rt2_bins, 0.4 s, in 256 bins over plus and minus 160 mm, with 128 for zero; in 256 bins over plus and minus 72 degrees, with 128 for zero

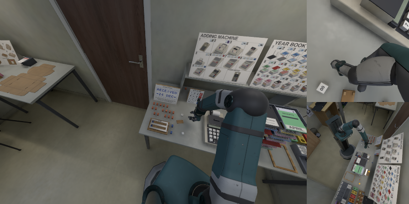R 507 232 66, -8 60 -79, 17 -77 -61, 0, tips 64 45 113, 21 47 121, 5 37 105. Base. Camera -2 219 850, 46 36 -81, 62 -79 0

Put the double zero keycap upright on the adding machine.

0 131 145 124 127 131 125 255 128 128 128 128 128 128 128 128 128 128 128 128
